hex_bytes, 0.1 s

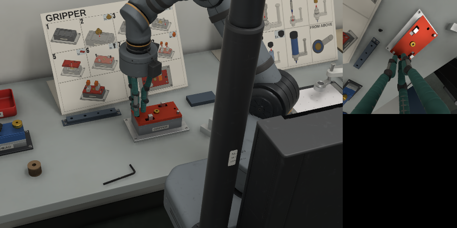R -53 872 1122, 0 100 0, 96 0 29, 14. Base. Camera 951, 3 62 78, 100 -5 0

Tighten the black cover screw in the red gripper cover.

7FE804830802801755E32800800800
